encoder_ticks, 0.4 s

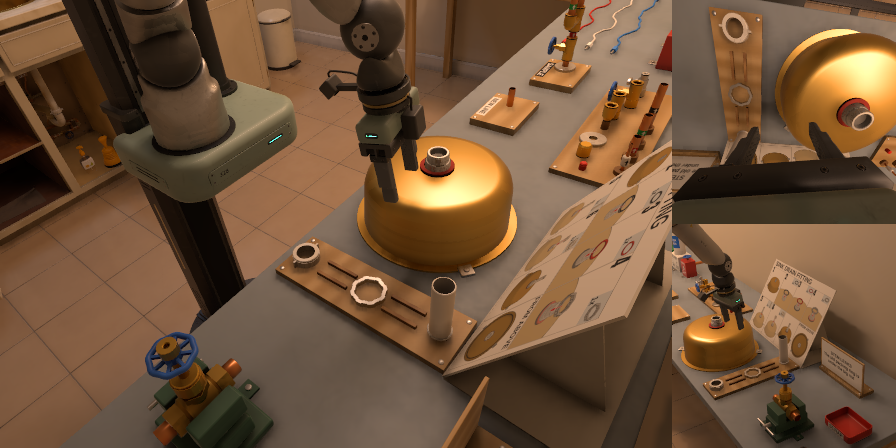R joints 21 23 32 122 -18 31 12, 486 60 175, 14 6 -99, -19 98 3, 70. Torso joints 541. Camera 790 -402 584, -52 53 -67, 77 63 -10
2284,2306,2407,3436,1840,2402,2184,70,541

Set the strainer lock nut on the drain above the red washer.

2313,2389,2328,3400,1817,2414,2178,70,541
